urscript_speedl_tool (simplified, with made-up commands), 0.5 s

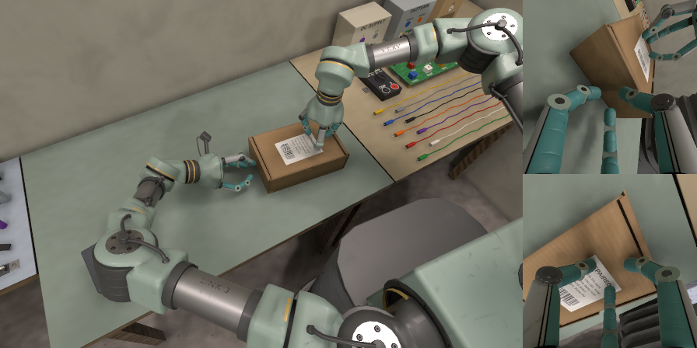R 162 674 536, -1 100 1, 78 1 -62, 44, tips 0 -30 147, 27 15 147, -26 15 146. L -34 719 457, 85 42 33, 39 -91 16, 29, tips 0 22 147, 20 -11 147, -20 -11 146. Base. Camera 763, 1 85 52, 100 -1 0

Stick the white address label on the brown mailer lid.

right: speedl(in_tool([-0.047, -0.027, 0.000, 0.00, 0.00, 0.00]), a=5)
right: rq_move(166)
right: set_thumb([0.000, -0.003, 0.000])
right: set_index([0.000, 0.000, 0.000])
right: set_middle([0.000, 0.000, 0.000])
left: speedl(in_tool([0.000, 0.000, 0.010, 0.00, 0.01, -0.01]), a=5)
left: rq_move(203)
left: set_thumb([0.000, 0.000, 0.000])
left: set_index([0.000, 0.000, 0.000])
left: set_middle([0.000, 0.000, 0.000])
set_base([0.000, 0.000, 0.000])
